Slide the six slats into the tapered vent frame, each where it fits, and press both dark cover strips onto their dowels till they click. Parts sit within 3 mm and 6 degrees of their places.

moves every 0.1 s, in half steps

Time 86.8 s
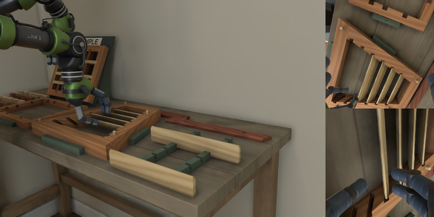C515 R450567490540583540553444563033t500474646i512525646m488525646e392483410 L416525531500600501543499590126t500575645i512426647m488426647e327492498

R620488507487500515500i500502500m500502500
R623490490484500514500
R603488446483500516500
R575486404482500517500
R545486374482500517500
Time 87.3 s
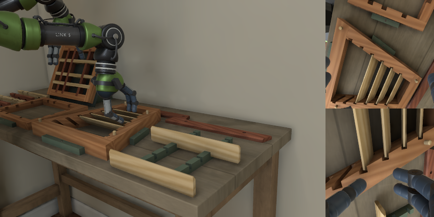C515 R470565484530590531558456569036t500473646i512526646m488526646e393489430 L417526532500600500543500590126t500575645i512426647m488426647e327492498

R525486359482500517500
R510486354482500517500
R499488355480500518500
R487488356478500519500
R476486357477500522500
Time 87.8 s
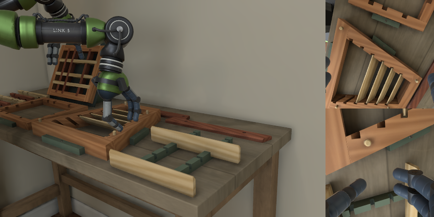C515 R472563456519596521562472573036t500473646i512526646m488526646e389489439 L417525532500600500543500590126t500575645i512426647m488426647e327492498

R471486359475500522500
R474484367475500522500
R486486388477500522500
R499488412482500517500
R505492445
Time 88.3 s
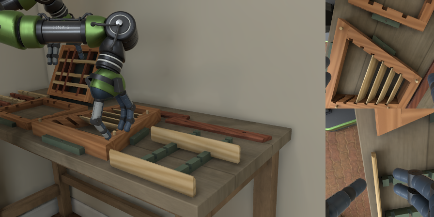C515 R469561433506600508565491576036t500473646i512526646m488526646e391490446 L417525532500600500543500590126t500575645i512426647m488426647e327492498

R506496471492500506500
R503498488
hold
hold
hold
R512508488t500504500i500497500m500497500
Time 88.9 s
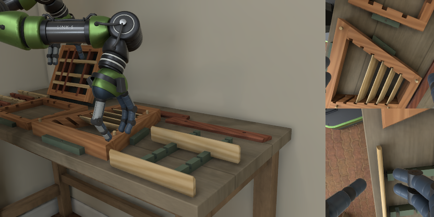C515 R470560431504600505565494576036t500473646i512526647m488526646e394491446 L417525532500600500543500590126t500575645i512426647m488426647e327492498

R530518473t500505500i500495500m500495500
R557532452500502500500t500505500
R578544436498502501500t500505500i500495500m500495500
R586554430t500505500i500495500m500495500
R584560433498502501500t500505500i500495500m500495500
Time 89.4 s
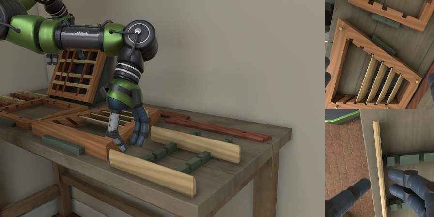C515 R480567423503600505565494576023t500480646i512520647m488520647e406492446 L417525532500600500543500590126t500575645i512426647m488426647e327492498

R559560451t500505500i500495500m500495500
R532554470t500505500i500495500m500495500
R511538486t500505500i500495500m500495500
Rt500505500i500495500m500495500
Rt500505500i500495500m500495500
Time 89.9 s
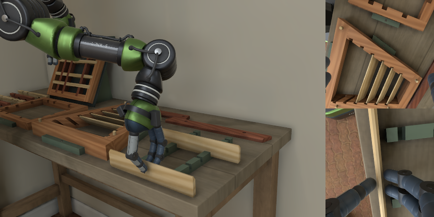C515 R488576416503600504566495575008t500487646i512513647m488513647e418493444 L417525532500600500543500590126t500575645i512426647m488426647e327492498

Rt500505500i500495500m500495500
Rt500503499i500498499m500498499
Rt500509496i500494497m500494497
Rt500514492i500489495m500489495
Rt500515492i500488495m500488495
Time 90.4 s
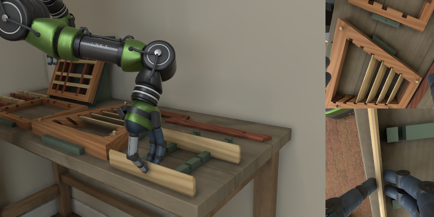C515 R488577416503600504566495575004t500490645i512511647m488511647e418493444 L417526532500600500543500590126t500575645i512426647m488426647e327492498

Rt500515493i500487495m500487495
R497486499
R497470499
R497444499503500497500
R493422503507500492500
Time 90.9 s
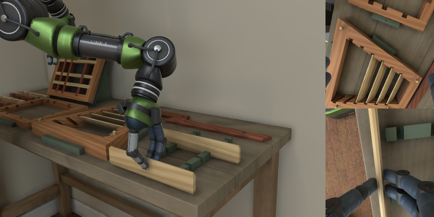C515 R488573416503600504566495575004t500490645i512511647m488511647e417493444 L417525532500600500543500590126t500575645i512426647m488426647e327492498

R475412522514500487500
R454414548520500482500
R428438577524500480500
R416464600524500480500
R435486618526498479500
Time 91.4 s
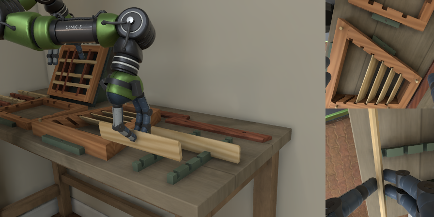C515 R480560426514598516564479574004t500490645i512511647m488511647e399492448 L417525532500600501543500590126t500575645i512426647m488426647e327492498

R466498628525498478500
R501502636526500479500
R523504641524500480500
R527504646521500484500
R523502650519500485500
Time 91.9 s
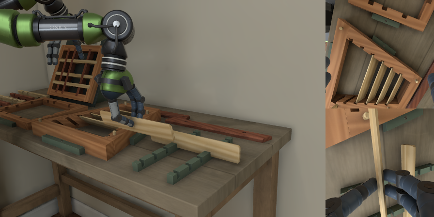C515 R479560452526592530560460569004t500490645i512511647m488511647e389489444 L417525532500600500543500590126t500575645i512426647m488426647e327492498

R511502653518500487500
R497502656517498488500
R481502654515498489500
R465502650515498489500
R443502639515500489500
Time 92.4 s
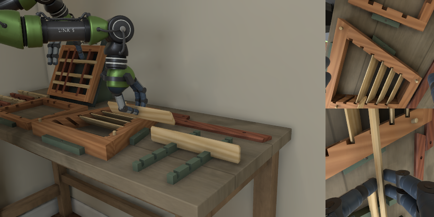C515 R478560482534586538556449566004t500490645i512511647m488511647e393490435 L417525532500600500543500590126t500575645i512426647m488426647e327492498

R421502615513500490500
R393502564512500492500
R375500511510498493500
R365500461509498496500
R365500432509498496500
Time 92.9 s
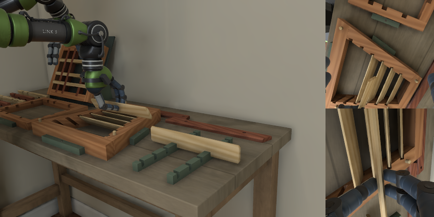C515 R459561494538581544553442562004t500490645i512511647m488511647e389486419 L417526532500600500543500590126t500575645i512426647m488426647e327492498

R366500419507500497500
R370502423508500494500
R390504456508500494500
R412506494509498491500
R432510525512498492500
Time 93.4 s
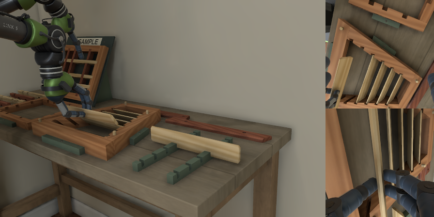C515 R436561483542577548550437559004t500490645i512511647m488511647e394474392 L416525532500600501543499590126t500575645i512426647m488426647e327492498

R458522539
R483530539507500497500t500514494i500487494m500486494
R498526529
R500516515
hold
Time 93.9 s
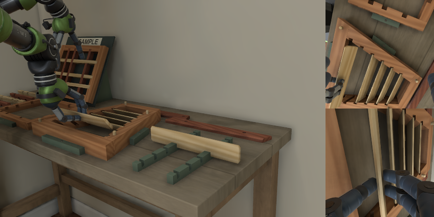C515 R432565489543574551549433556004t500490645i512511646m488511647e409476392 L417526532500600500543500590126t500575645i512426647m488426647e327492498

hold
hold
hold
R502504504501496502500
R503506507503492505500
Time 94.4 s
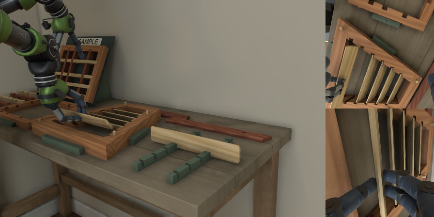C515 R432566489543574551548433556004t500490645i512511646m488511647e408477392 L417525532500600501543500590126t500575645i512426647m488426647e327492498

R507510510504492505500
R509512509504494505500
R510512507
R511510504500500500500
R509510505499502498500
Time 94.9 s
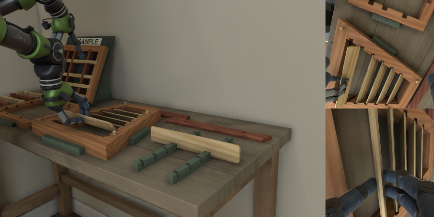C515 R434568491539574554548433557004t500490645i512511646m488511647e401477395 L416525532500600500543500590126t500575645i512426647m488426647e327492498

R506512508496504495500
R506516513487506501500
R508520516479506507500
R512526521473504517500
R515532524471502522500
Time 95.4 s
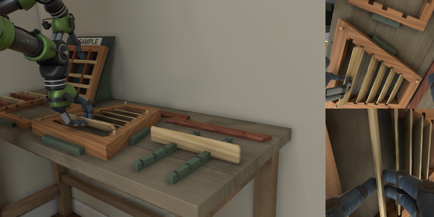C515 R436572493539579547551439561004t500490645i512510646m488510646e402481402 L417525532500600501543499590126t500575645i512426647m488426647e327492498

R518532525478500519500
R516530521485500511500
R512522512
hold
hold
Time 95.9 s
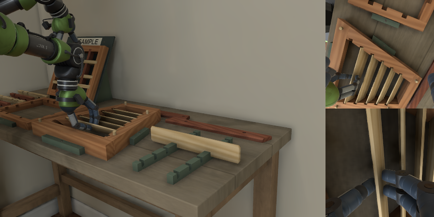C515 R439577497533586538556450566004t500489646i512510646m488510646e401486413 L417526532500600500543500590126t500575645i512426647m488426647e327492498

hold
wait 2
R499500498t500508497i500494498m500494498
R497496499t500501500i500499500m500499500
R492484493t500499500i500501500m500501500
R491466484500500500500t500497500i500503500m500503500
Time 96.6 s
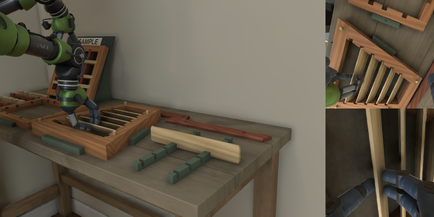C515 R439576497533587538556450566007t500487647i512511646m488511646e401486413 L417526532500600500543500590126t500575645i512426647m488426647e327492498

R499446470499500503500t500497499i500504500m500504500
R519434460497500503500t500492499i500508500m500508500
R555442471495500504500t500484499i500516500m500516500
R590460490494500505500
R614476505492500506500t500491500i500510501
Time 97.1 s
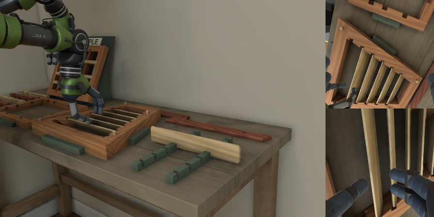C515 R444566492530588536557453567034t500473646i512524646m488524646e394485413 L416525532500600501543499590126t500575645i512426647m488426647e327492498

R622484503492502506500
R610486471490502507500
R594484432488502508500
R586482410486500508500
R591480406487500510500
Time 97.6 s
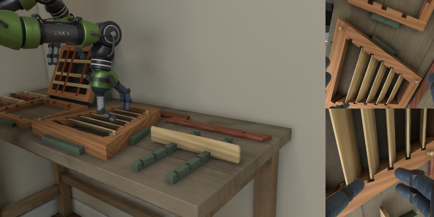C515 R465564486525592531559460570041t500470646i512528647m488528646e393489430 L417526532500600500543500590126t500575645i512426647m488426647e327492498

R603480418487500510500
R614482432487502510500
R619484443486502508500
R616484451486500508500
R597486458488500508500
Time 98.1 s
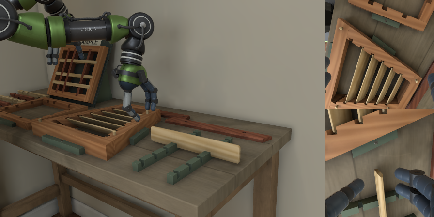C515 R486561472519595523562470573041t500470646i512528647m488528646e406492442 L417526532500600500543500590126t500575645i512426647m488426647e327492498

R574488468
R543492478
hold
hold
hold
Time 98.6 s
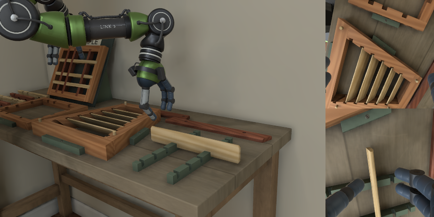C515 R496559468517597520562474574041t500470646i512528647m488528646e415493445 L417525532500600501543500590126t500575645i512426647m488426647e327492498

hold
hold
R511502491496500502500t500505500i500495500m500497501
R525508478494500505500i500494500m500496501
R548518460489500509500t500505500m500495500
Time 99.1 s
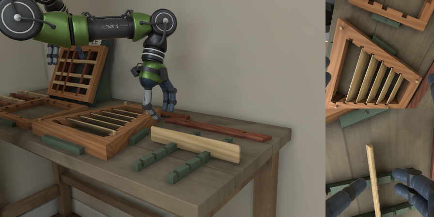C515 R498560466515597518563476574034t500474646i512524647m488526647e417493446 L417525532500600500543500590126t500575645i512426647m488426647e327492498

R565526446485500511500t500505500i500494500m500494500
R582532434483500515500t500505500i500494500m500494500
R587536427481500515500t500505500i500494500m500495500
R580540430481500515500t500505500i500494500m500494500
R567544441483500512500t500505500i500494500m500494500
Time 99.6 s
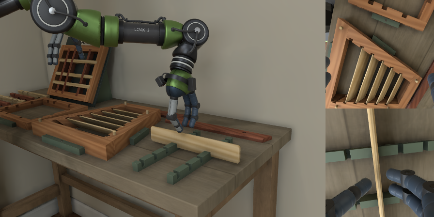C515 R514567454506600507564491576019t500481646i512516647m488518647e437490449 L417526532500600500543500590126t500575645i512426647m488426647e327492498

R543546460t500505500i500494500m500494500
R523542478t500505500i500494500m500494500
R507530490t500505500i500494500m500494500
Rt500505500i500494500m500494500
Rt500501500i500498500m500494500
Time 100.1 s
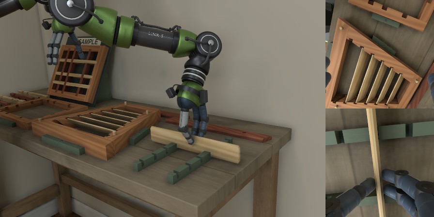C515 R518574450504600504565495576006t500487646i512510648m488511647e447486450 L417525532500600500543500590126t500575645i512426647m488426647e327492498

Rt500502499i500497499m500498499
Rt500507497i500493497m500495498
Rt500514494i500489495m500491495
Rt500517492i500486493m500487494
hold
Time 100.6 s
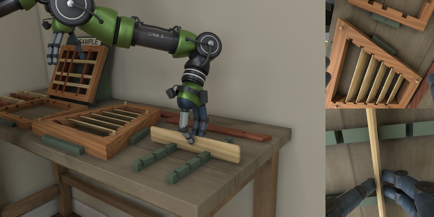C515 R518574450504600504565495576004t500489645i512509647m488509647e447486450 L417526532500600500543500590126t500575645i512426647m488426647e327492498

R497496499
R497486499i500486494
R497470499
R497444499504500498500
R491424500508500494500
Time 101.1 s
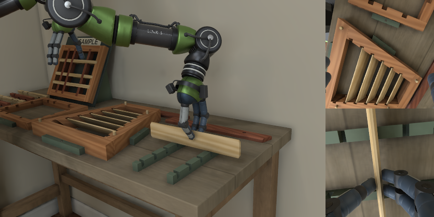C515 R518570450504600504565494576003t500489645i512509647m488509647e446487450 L417526532500600500543500590126t500575645i512426647m488426647e327492498

R466412507514500487500
R434414515518500483500
R399438524520500482500
R372464532520500482500
R356488537521500484500
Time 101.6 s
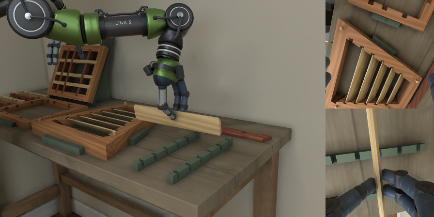C515 R504557454515598516563479574003t500489645i512509647m488509647e424492446 L417525532500600500543500590126t500575645i512426647m488426647e327492498

R351500540521500484500
R353504543523500483500
R363506552524500480500
R403506577524500480500
R447506606526500479500
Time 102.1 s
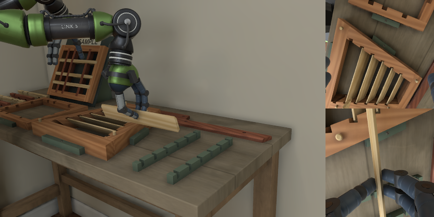C515 R479558465526592529559460570003t500489645i512509647m488509647e393490440 L417525532500600500543500590126t500575645i512426647m488426647e327492498

R479504631524500480500
R486506643521500484500
R476506645519500485500
R459504636517498488500
R426504598515498489500
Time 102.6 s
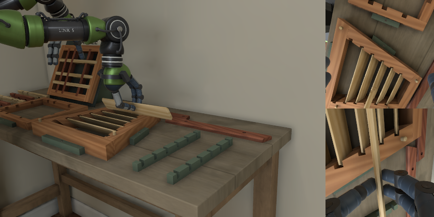C515 R475560492536584540554446564003t500489645i512509647m488509647e394490432 L417526532500600500543500590126t500575645i512426647m488426647e327492498

R395502550514498492500
R376502493
R370500452509500496500
R373500424
R377500414505500496500
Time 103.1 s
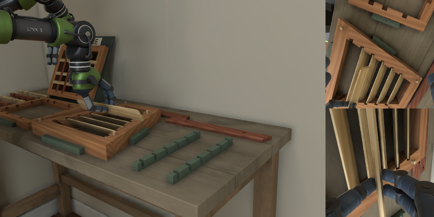C515 R452560489539580545552440561003t500489645i512509647m488509647e386483414 L416525532500600500543500590126t500575645i512426647m488426647e327492498

R382500416505498496500
R387500422505498496500
R403502441506498495500
R422504465506500495500
R439506486507500497500
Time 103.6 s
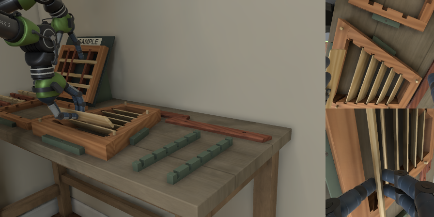C515 R433560477542577548550437559003t500489645i512509647m488509647e393470387 L416525532500600500543499590126t500575645i512426647m488426647e327492498

R449508499507500497500
R452508505507500497500
R462514513
R481524520
R494526520502500499500
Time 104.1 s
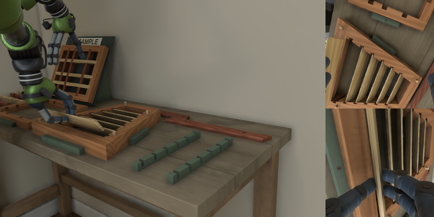C515 R427563478543575550549434557003t500489645i512509647m488509647e428470385 L417526532500600501543500590126t500575645i512426647m488426647e327492498

R500518513
R499508507
hold
hold
hold
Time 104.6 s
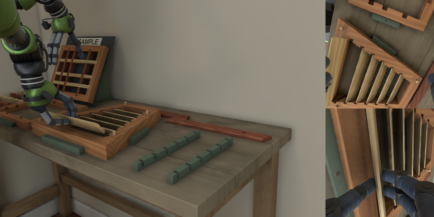C515 R426565480543574551548433557003t500489645i512509647m488509647e425472387 L416525532500600501543499590126t500575645i512426647m488426647e327492498

hold
hold
hold
R496500502
hold
R496500502
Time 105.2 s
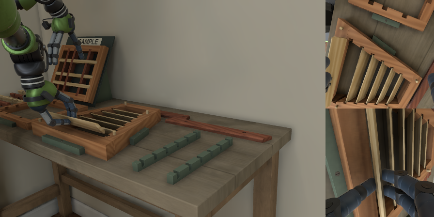C515 R427565480543575551548433557003t500489645i512509647m488509647e425472387 L417525532500600501543500590126t500575645i512426647m488426647e327492498

hold
Rt500514494m500487494
hold
hold
R501502502503496503500
R503506507504494505500
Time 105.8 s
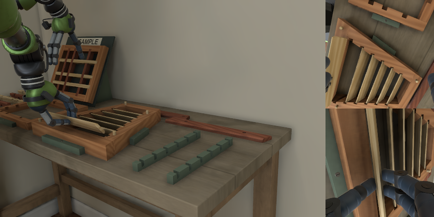C515 R426565480543575551548433557003t500489645i512509647m488509647e424472387 L417525532500600501543500590126t500575645i512426647m488426647e327492498

R509510509505494506500
R509514511
R510512507
R509510505
R509510505501502497500
